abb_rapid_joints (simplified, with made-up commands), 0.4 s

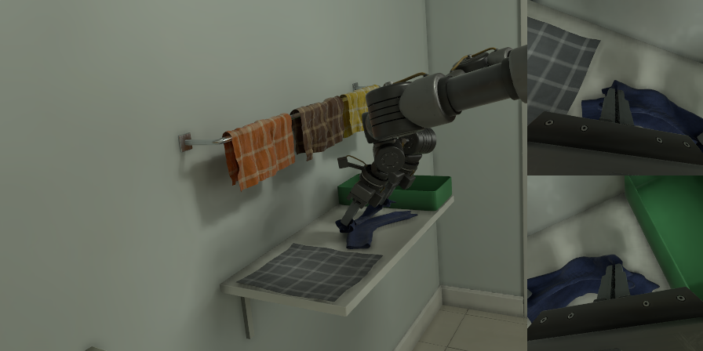R joints 78 15 -100 83 -66 -43 164, 646 -130 879, 56 -10 -82, -17 -99 0, 3. L joints 78 3 -100 69 -63 -41 157, 669 49 878, 57 7 -82, 11 -99 -1, 3. Torso joints 784. Base. Camera 41 1253 1339, 57 -79 -23, -82 -56 -12
T_ROB_R: MoveAbsJ [78.3,14.8,-100.2,83.3,-66.2,-43.3,163.6], v10, fine, tool0;
T_ROB_R: g_MoveTo 3.0;
T_ROB_L: MoveAbsJ [77.7,3.2,-99.9,69.2,-63.0,-40.9,157.0], v10, fine, tool0;
T_ROB_L: g_MoveTo 3.4;
Set_torso [784.4];
Set_base [0.0,0.0,0.0];

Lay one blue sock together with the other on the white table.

T_ROB_R: MoveAbsJ [76.7,14.8,-100.7,86.2,-67.5,-46.4,166.9], v60, fine, tool0;
T_ROB_R: g_MoveTo 0.0;
T_ROB_L: MoveAbsJ [75.0,4.0,-97.4,72.3,-64.7,-45.1,157.6], v60, fine, tool0;
T_ROB_L: g_MoveTo 5.8;
